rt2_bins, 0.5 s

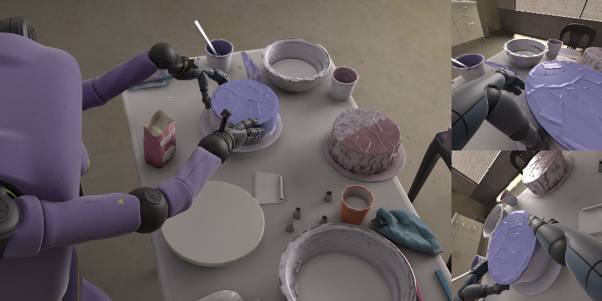R 600 252 134, -14 97 -20, 85 2 -53, 29, tips 51 88 64, 26 132 81, 7 132 81. L 588 387 94, 43 -50 -75, -63 -76 15, 83, tips 16 11 104, 26 -94 106, 7 -94 106. Camera 375 -972 1326, 12 68 -73, 99 -14 4

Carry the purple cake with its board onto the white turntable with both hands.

0 122 113 146 128 129 125 216 128 128 128 128 125 132 128 127 128 126 113 147 128 128 124 24 128 128 128 128 130 128 128 128 128
